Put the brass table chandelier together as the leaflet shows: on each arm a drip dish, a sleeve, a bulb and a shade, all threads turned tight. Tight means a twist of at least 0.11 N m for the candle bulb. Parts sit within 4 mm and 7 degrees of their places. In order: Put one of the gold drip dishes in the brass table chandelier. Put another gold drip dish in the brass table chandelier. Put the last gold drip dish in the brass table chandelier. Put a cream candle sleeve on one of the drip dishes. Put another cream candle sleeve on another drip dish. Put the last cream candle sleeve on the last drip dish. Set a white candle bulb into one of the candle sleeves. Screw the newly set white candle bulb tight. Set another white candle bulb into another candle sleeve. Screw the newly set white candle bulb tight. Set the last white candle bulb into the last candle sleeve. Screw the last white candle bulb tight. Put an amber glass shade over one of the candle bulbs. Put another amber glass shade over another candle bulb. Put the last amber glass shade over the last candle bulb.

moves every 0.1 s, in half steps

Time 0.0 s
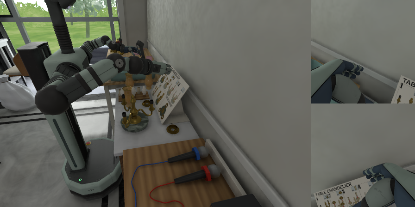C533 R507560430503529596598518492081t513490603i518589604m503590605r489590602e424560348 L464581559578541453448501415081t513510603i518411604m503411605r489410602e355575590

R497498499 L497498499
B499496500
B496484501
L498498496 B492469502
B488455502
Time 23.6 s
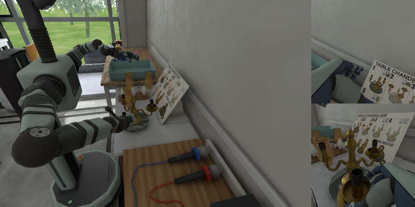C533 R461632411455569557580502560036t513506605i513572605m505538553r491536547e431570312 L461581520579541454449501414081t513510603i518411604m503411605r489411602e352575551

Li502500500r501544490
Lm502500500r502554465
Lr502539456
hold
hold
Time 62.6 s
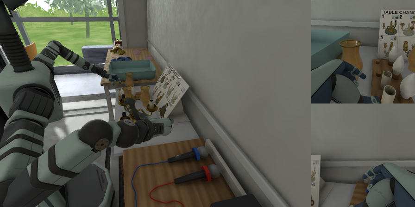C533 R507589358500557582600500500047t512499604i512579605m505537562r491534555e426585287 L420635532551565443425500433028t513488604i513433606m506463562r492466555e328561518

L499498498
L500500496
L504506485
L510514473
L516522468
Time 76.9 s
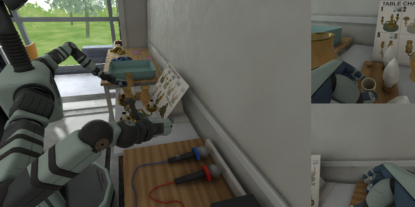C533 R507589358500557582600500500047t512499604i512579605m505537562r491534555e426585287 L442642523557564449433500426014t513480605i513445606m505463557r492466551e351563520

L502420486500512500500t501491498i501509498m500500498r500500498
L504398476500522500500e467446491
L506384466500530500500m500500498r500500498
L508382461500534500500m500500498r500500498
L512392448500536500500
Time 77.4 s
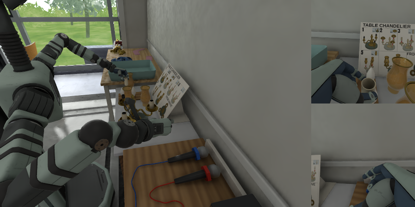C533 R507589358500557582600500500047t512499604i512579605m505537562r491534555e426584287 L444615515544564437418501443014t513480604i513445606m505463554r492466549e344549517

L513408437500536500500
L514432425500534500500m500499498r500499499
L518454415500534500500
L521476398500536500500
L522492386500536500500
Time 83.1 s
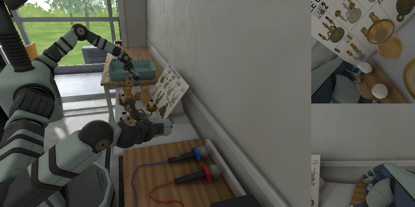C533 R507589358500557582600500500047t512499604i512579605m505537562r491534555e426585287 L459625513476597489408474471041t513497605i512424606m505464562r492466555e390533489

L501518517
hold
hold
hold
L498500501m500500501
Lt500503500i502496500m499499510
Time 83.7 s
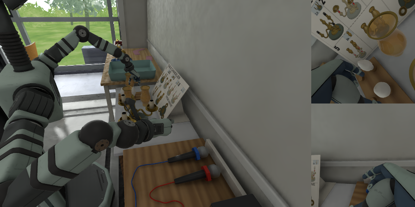C533 R507589358500557582600500500047t512499604i512579605m505537562r491534555e426585287 L459627514475596491408474470041t513497605i513424606m505464563r492466555e392535488

Lt500508500i504491500m499488530
Lt500511499i505488499m499469540
Lt500510498i506491498m501451532
Lm501461516
Lm501475502
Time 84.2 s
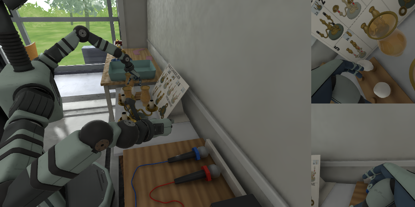C533 R507589358500557582600500500047t512499604i512579605m505536562r491534555e426585287 L459627514475596491408474470081t512509603i520412604m505419606r492466555e392535488

Lt500502500m500488500
hold
hold
hold
hold
L491512500t500493501i500507501m500503499
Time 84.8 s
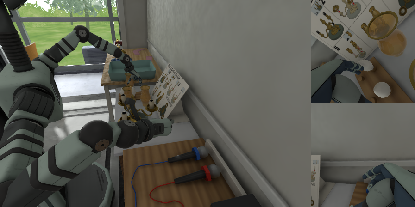C533 R507589358500557582600500500047t512499604i512579605m505537562r491534555e426585287 L459627514475597491408474470081t512511603i520411604m505410606r492466555e392535488

L485524500t500489501i500510501m500506499
L486536502t500487501i500512501m500509500
L490542502t500488500i500511500m500511500
L496548500t500494500i500506500m500511500
L497548499t500494500i500505500m500510500
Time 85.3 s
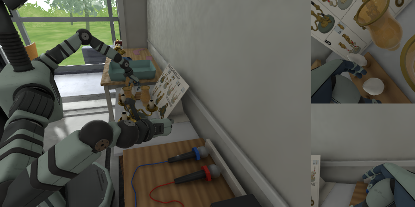C533 R507589358500557582600500500047t512499604i512579605m505537562r491534555e426585287 L457638514475596491408474470057t513495604i520427605m505424605r492466555e393539490

L498538501t500494500m500501500
L496526502t500489500i500505500m500501500r500500498
L496514502t500499500i500501500m500502500r500501500
L497504499t500502500r500500501
Li500499500r500500501
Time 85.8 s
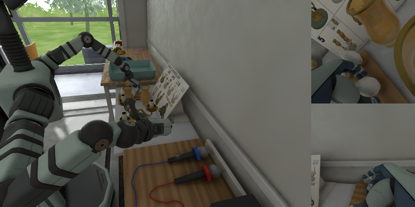C533 R507589358500557582600500500047t512499604i512579605m505537562r491534555e426585287 L457643514475596491408474470048t513489604i520430605m505428605r492467555e395543491

hold
Lt500498500i500502500m500502500
Lt500494500i500505500m500505500
Lt500491500i500509500m500508500
Lt500489500i500511500m500510500
Lt500489500i500512500m500511500
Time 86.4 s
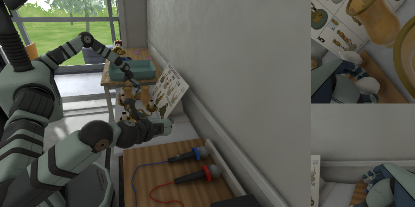C533 R507589358500557582600500500047t512499604i512579605m505537562r491534555e426585287 L457643514475596491408474470032t512483605i520438605m505438605r492466555e395543491

Lt500490500i500511500m500512500
Lt501499499i499501499m500500499
Lt501492498i499502499m500500499r500500498
Lt502486496i499503498m500501497
Lm500504498r500500497
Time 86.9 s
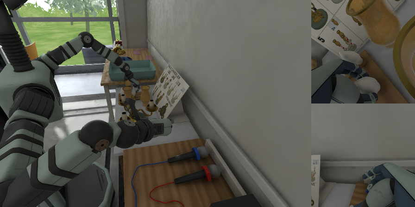C533 R507589358500557582600500500047t512499604i512579605m505537562r491534555e426585287 L457643514475596491408474470030t513481604i520439605m505439605r492466554e395543491

L498496501t501487497i499508498m500507498
L498478501t501489498r500500498
L498458501i499509499r500500498
L496448500r500500498
L496446500
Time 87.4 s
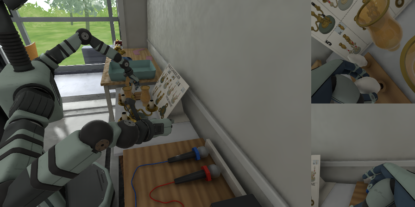C533 R507589358500557582600500500047t512499604i512579605m505537562r491534555e426585287 L457636514475597491408474470029t513481604i520440606m505440605r492466551e393539490

L498446501t501487497m500505499r500500498
L498446501e485476496
L498446501e485478496
L497448499500504500500r500499498
L497446497500508500500
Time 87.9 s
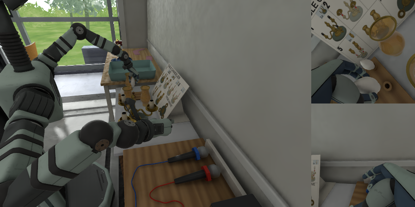C533 R507589358500557582600500500047t512499604i512579605m505537562r491534555e426585287 L457622514475597492408474471029t513481604i520440606m505440605r492466549e389532488

L496446491500512500500
L495454474500516500500
L493462452500522500500i499508498r500499499
L492466425500532500500
L490464401500540500500
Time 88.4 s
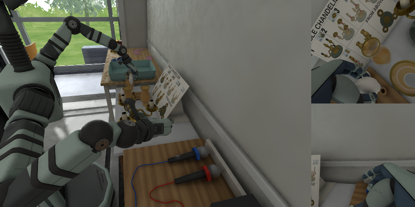C533 R507589358500557582600500500047t512499604i512579605m505537562r491534555e426585287 L456610502474597497404474492029t513481604i520440606m505440605r492464547e385523483

L488462387500544500500
L487462385500546500500
L488466393500542500500
L490470406500534500500
L492478429500522500500
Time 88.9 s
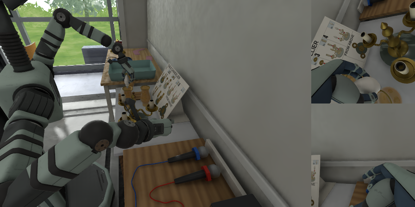C533 R507589357500557582600500500047t512499604i512579605m505537562r491534555e426585287 L454602477475597507406474524029t513481604i520440606m505440605r492464547e381514472

L493484451500514500500
L493490475
hold
hold
L499500503
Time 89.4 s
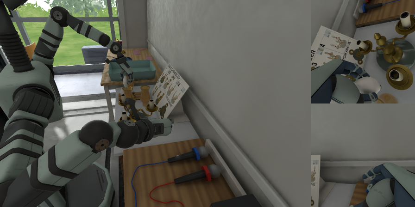C533 R507589358500557582600500500047t512499604i512579605m505537562r491534555e426585287 L453600470475596509408474529029t513481604i520440606m505440605r492464547e380512469

L497500497497500499500
L487502477497500497500
L478506457495500494500
L477512451494500492500
L481518458495500494500
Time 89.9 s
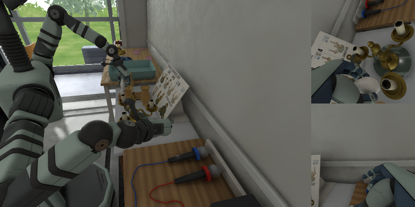C533 R507589357500557582600500500047t512499604i512579605m505537562r491534555e426585287 L450602462479598505407479530029t513481604i520440606m505440605r492464547e377511469

L488520479
L495520494499500498500
L498518501
L497516499
L496508500
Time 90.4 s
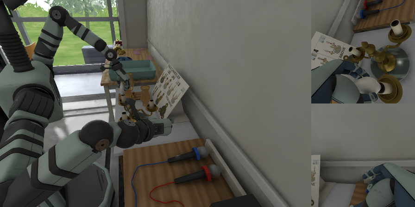C533 R507589358500557582600500500047t512499604i512579605m505537562r491534555e426585287 L449607460480598504407480530029t513481604i520440606m505440605r492464547e379512469

hold
hold
L498502501
L498506501
L496508502
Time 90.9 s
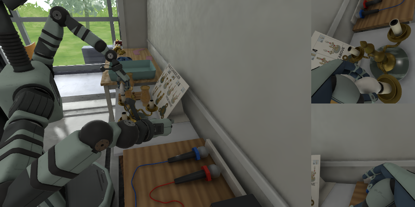C533 R507589358500557582600500500047t512499604i512579605m505537562r491534555e426585287 L449608460480598504407480530029t513482604i520441605m505441605r492464547e380512469

L498498501
hold
hold
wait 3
L498500501500504500500
L496500502500518500500
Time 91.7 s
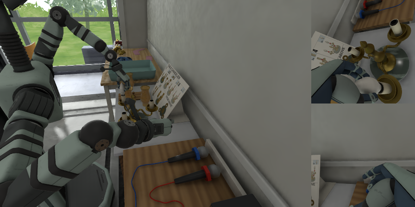C533 R507589358500557582600500500047t512499604i512579605m505537562r491534555e426585287 L449608460481598504407480531029t513482604i520441605m505441605r492464547e379512469

L496500500500538500500
L496502500501562502500
L496502500501582502500
L496502500500598500500
L494502501500606500500
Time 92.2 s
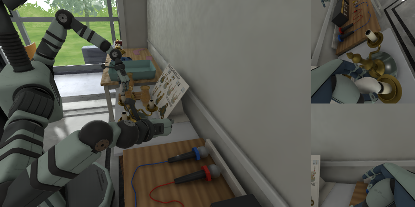C533 R507589357500557582600500500047t512499604i512579605m505537562r491534555e426585287 L449608460485598513433480572029t513482604i520441605m505441605r492464547e384516473

L494502501500612500500
L494502501503614501500
L494502501503612501500
L495502503502612499500
L495502503500604500500
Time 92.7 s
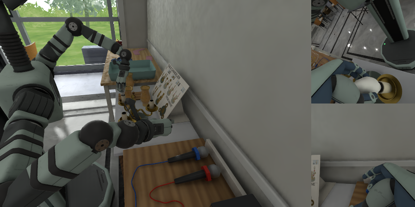C533 R507589357500557582600500500047t512499604i512579605m505537562r491534555e426585287 L449608460505598519534480592029t513481604i521440605m505440605r492464547e395524469

L495502504501592502500
L495502504503574501500
L497502503502554499500
L497502503502528499500
hold
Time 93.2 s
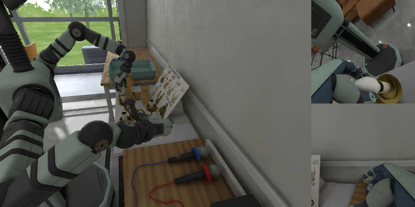C533 R507589357500557582600500500047t512499604i512579605m505537562r491534555e426585287 L449608460515598513579481558029t513481604i520440605m505440605r492464547e401528462

hold
hold
L496502502499500498500t500494499i499504499m500503499
L496502500497500497500t501500500i500501500m500501500
L496502500498498496500t500501500i500499500m500499500
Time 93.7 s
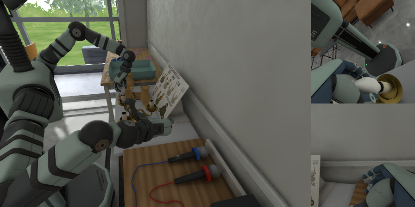C533 R507589358500557582600500500047t512499604i512579605m505537562r491534555e426585287 L449608460516598511580481557030t513483604i520440605m505440605r492464547e400528462

L496502500501494497500m500498500
L497502499503474497500t500500499i500498500m500498500
L499500498506448493500t500501500i500498500m500498500
L498498496509420491500t500504500i500494500m500495500
L498498496514400491500t500506500i500493500m500494500r500501504
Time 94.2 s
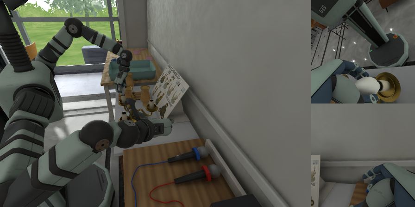C533 R507589358500557582600500500047t512499604i512579605m505537562r491534555e426585287 L449609459513596523548474584037t512485604i521435605m505436605r492464547e397524462

L500498496515390493500t500505500i499495500r500501505
L503500497515388495500m501498500r500500506e470470496
L505500497513388499500t500501500r500501505
L505498502509388500500r500501504
L504498505503388501500i500501500
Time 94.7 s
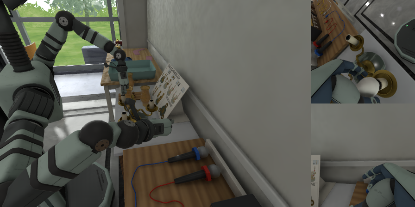C533 R507589358500557582600500500047t512499604i512579605m505537562r491534555e426585287 L449609459483593533456462581045t512489604i520432605m505433605r492466555e389516461

L503498505500390500500
L503498505499388498500
L501498506499388498500
L499500507497390499500
L499498507498390501500
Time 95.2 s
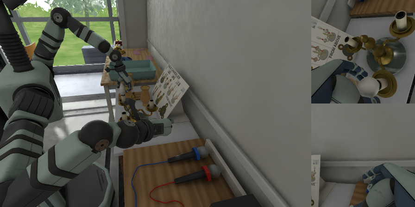C533 R507589358500557582600500500047t512499604i512579605m505537562r491534555e426584287 L450609460464593507408463516044t512489604i520433605m506433605r492466555e385513460

L497498508498388501500
L496500506500388500500
L494500507499390498500
L492498506499388498500
L492498506499388498500
